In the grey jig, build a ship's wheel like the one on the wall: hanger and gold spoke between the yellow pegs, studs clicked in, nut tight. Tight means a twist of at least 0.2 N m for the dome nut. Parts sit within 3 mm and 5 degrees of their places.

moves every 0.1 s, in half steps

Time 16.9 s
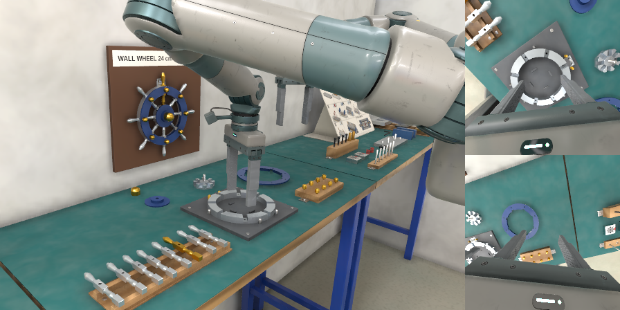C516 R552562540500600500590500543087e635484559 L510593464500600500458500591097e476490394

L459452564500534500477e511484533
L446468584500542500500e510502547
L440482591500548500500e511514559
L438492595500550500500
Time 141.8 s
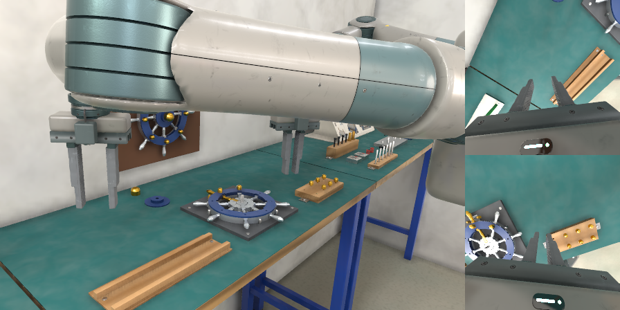C516 R548588494499600500595500532020e605491547 L440578409500600500600500508048e479504333

R618522542
R595528532
R561532521500498498500
R534526510
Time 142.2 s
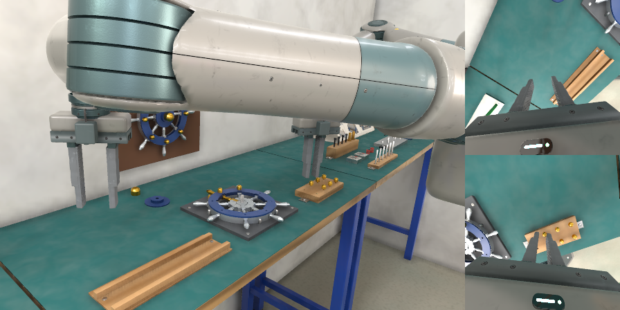C516 R562592499500600500594500533020e617492555 L440578409500600500600500508048e479504333

hold
R506508500500500500500
R504502500
hold
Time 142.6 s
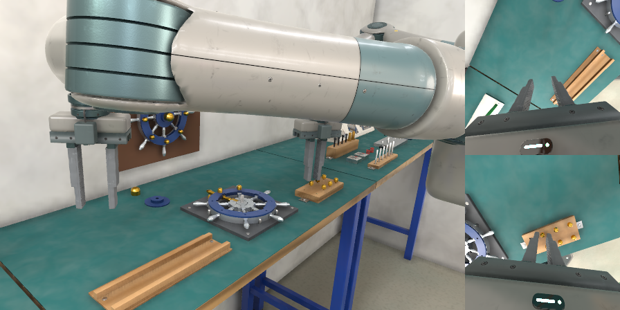C516 R563594499500600500594500533020e618494555 L440578409500600500600500508048e479504333

hold
hold
hold
R502498500
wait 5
R502506500
R502514500
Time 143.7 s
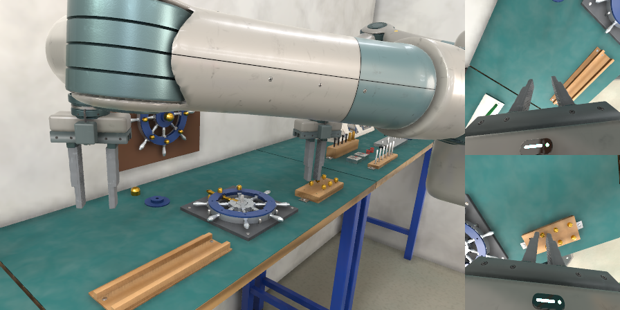C516 R563594499500600500594500533020e618494556 L440578409500600500600500508048e479504333

R502520500
R502520500
R502514500
hold
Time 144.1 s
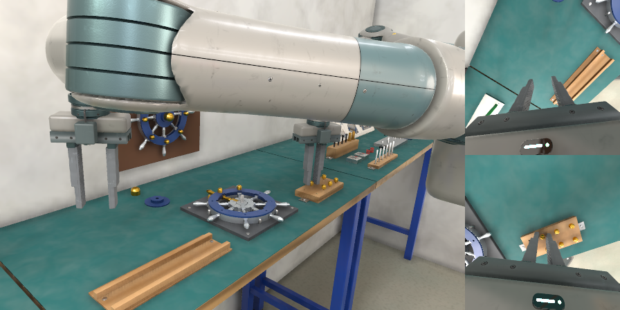C516 R563597499500600500594500533020e617497556 L440578409500600500600500508048e479504333

hold
R502500500500500500480
hold
hold
hold
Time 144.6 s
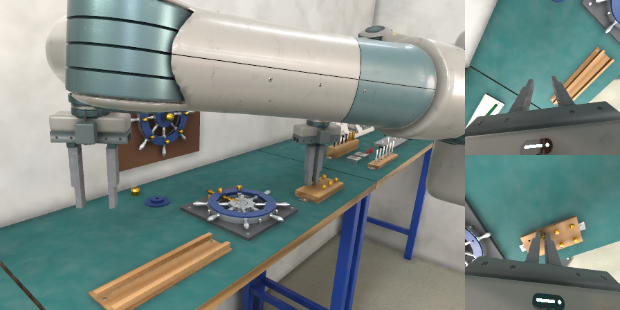C516 R563597499500600500594500533012e617497556 L440578409500600500600500508048e479504333

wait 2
R502486500
R502472500
R492452494e500464494
R481442485
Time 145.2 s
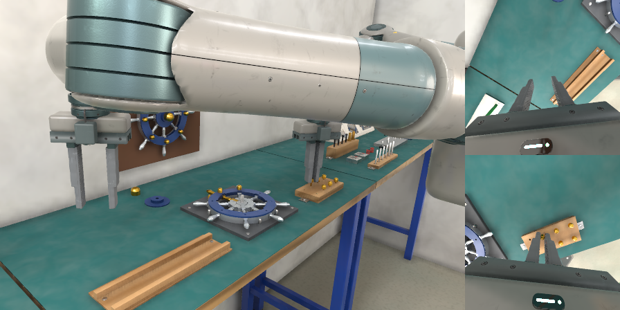C516 R563594499500600500594500533012e618495555 L440578409500600500600500508048e479504333

R455442472
R432454457
R410468446
R395480435e401496437
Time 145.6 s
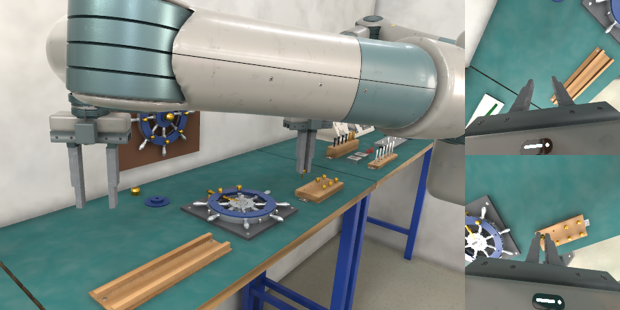C516 R553586494501600500594499533012e609490550 L440578409500600500600500508048e479504333

R387490429e395504429
R381496424e394510421
R385506427e400522421
R395514433e411528426
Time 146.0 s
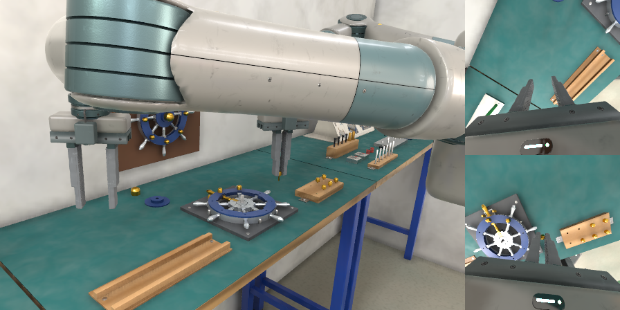C516 R534586482501600500594499533012e592491538 L440578409500600500600500508048e479504333

R424522450
R453526470
R479520487
hold
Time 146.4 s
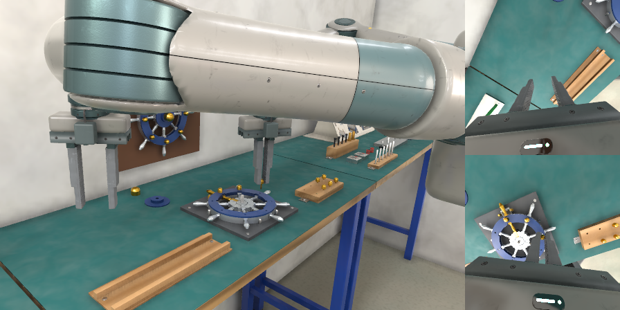C516 R524589476501600500594499533012e583495530 L440578409500600500600500508048e479504333

hold
hold
hold
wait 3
R504502500
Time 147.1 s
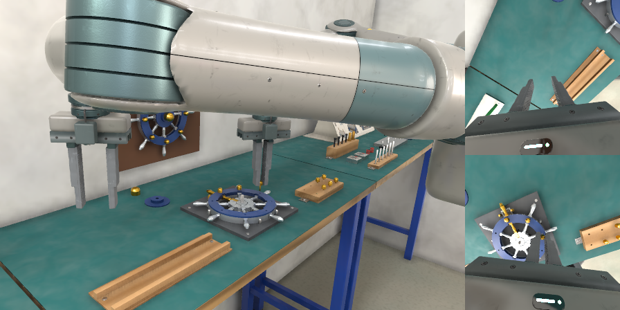C516 R523590476500600500594500533012e583495530 L440578409500600500600500508048e479504333

R502506498
R502514498
R502518498
R504522500
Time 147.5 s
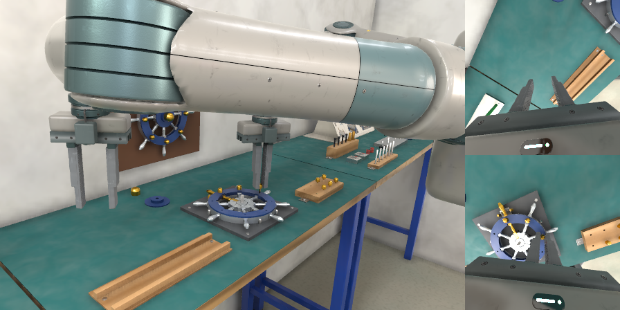C516 R523592476500600500594500533012e582496530 L440578409500600500600500508048e479504333

R504522500
R504516500
R502510500
hold
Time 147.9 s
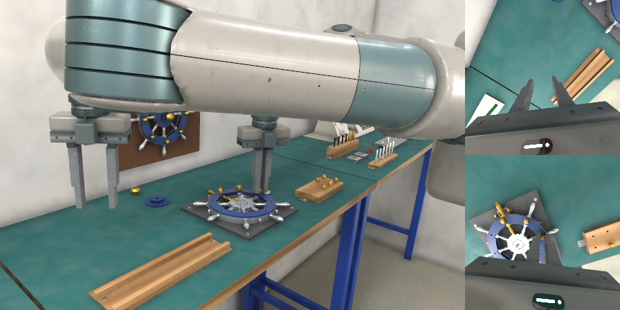C516 R523595476500600500594500533012e582498530 L440578409500600500600500508048e479504333

hold
hold
R502498500500500502510
R502496500500500502508
hold
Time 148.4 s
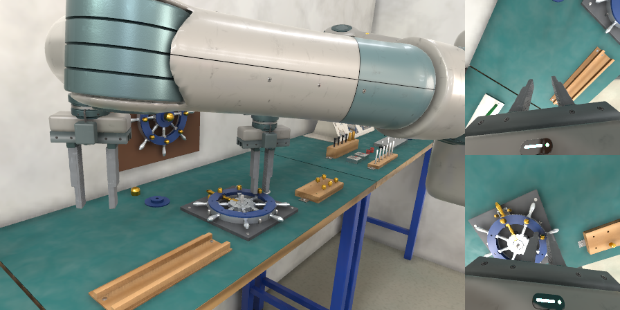C516 R523595476500600500594500533020e582499530 L440578409500600500600500508048e479504333

hold
R504494500
R504484500
R508472502
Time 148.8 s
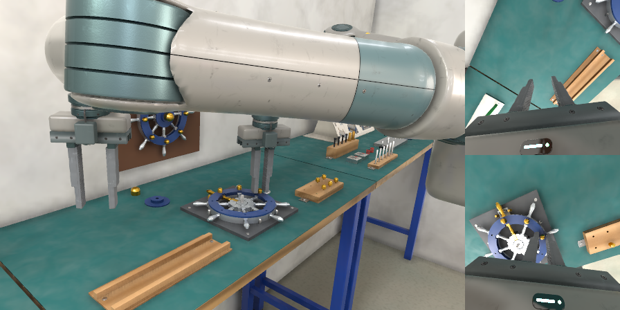C516 R523595476499600500594500533020e582498530 L440578409500600500600500508048e479504333

R528464509
R551462518
R579468530
R600476537e566468553
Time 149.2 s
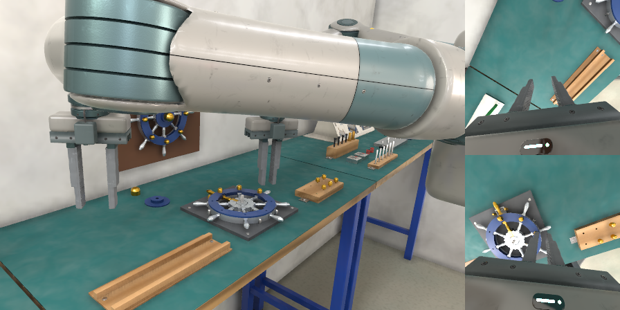C516 R530589478499600500594501533020e587494535 L440578409500600500600500508048e479504333

R618486542
R628492546
R634498548498500498500
R638504550
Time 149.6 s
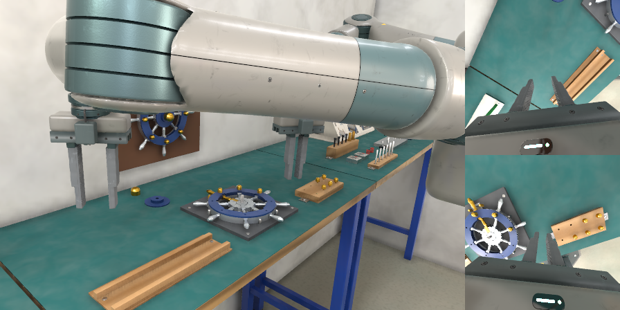C516 R549588485499600500594501533020e602490545 L440578409500600500600500508048e479504333

R632514548e595504558
R618522542e586508550
R587530530
R553532516
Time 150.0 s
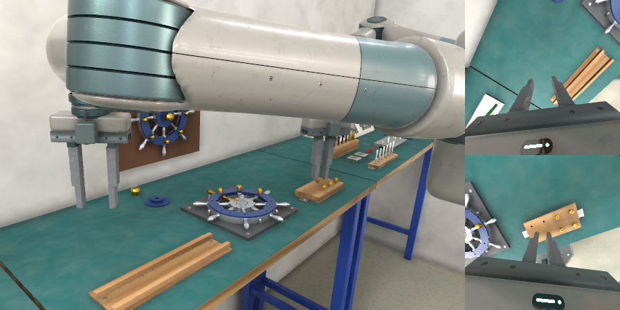C516 R568591492499600500594501533020e616490554 L440578409500600500600500508048e479504333

R528524507
hold
hold
hold
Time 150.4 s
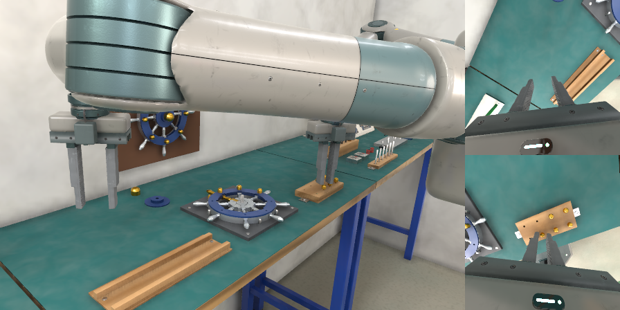C516 R571594493500600500594500533020e618493555 L440578409500600500600500508048e479504333

hold
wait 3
R500506502
R498512504
R498518502
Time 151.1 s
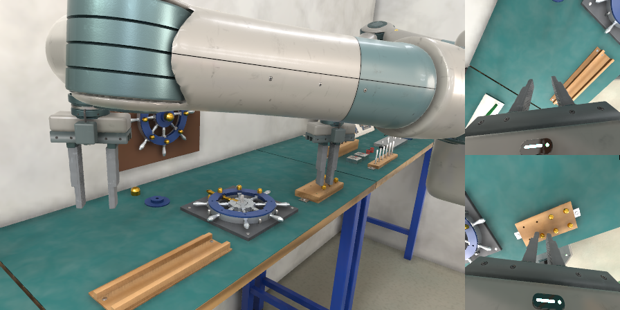C516 R571595493500600500594500533020e618493555 L440578409500600500600500508048e479504333

R498520502
R500516500
R502508500
hold
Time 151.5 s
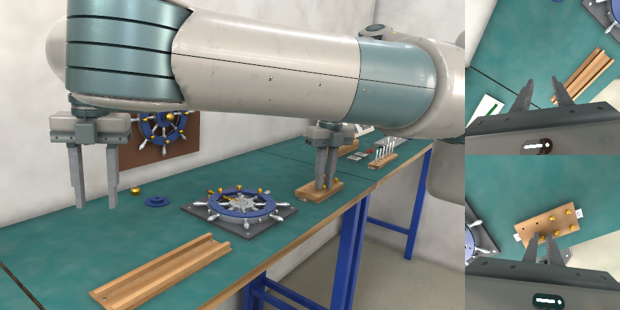C516 R570598493500600500594500533020e617496555 L440578409500600500600500508048e479504333

R502498500500500500480
R502498500
hold
hold
hold
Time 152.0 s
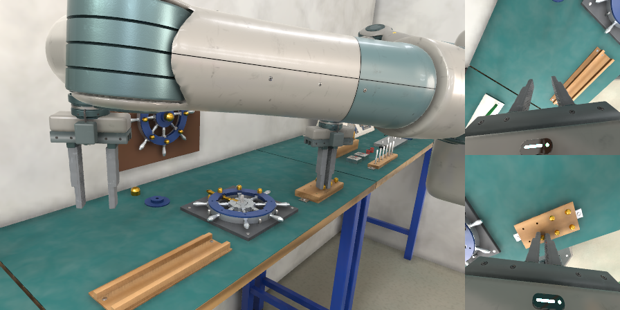C516 R570598493500600500594500533012e617496555 L440578409500600500600500508048e479504333

hold
R502488500
R502474498
R496456496
R489446487
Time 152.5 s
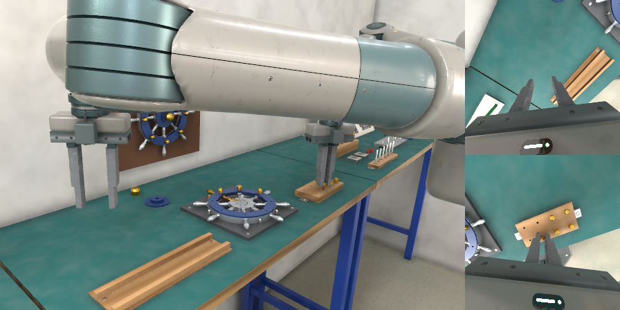C516 R570594493500600500594500533012e618494555 L440578409500600500600500508048e479504333

R467446474e471460475
R450452460
R430464445
R419474434
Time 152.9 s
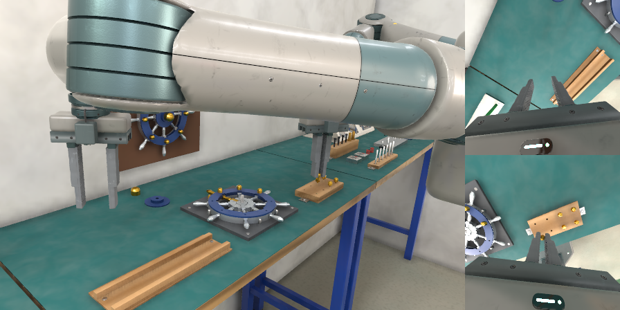C516 R563587488500600500594500533012e611488550 L440578409500600500600500508048e479504333

R407484426
R402492421e397502425
R398498417500500502500
R396502417
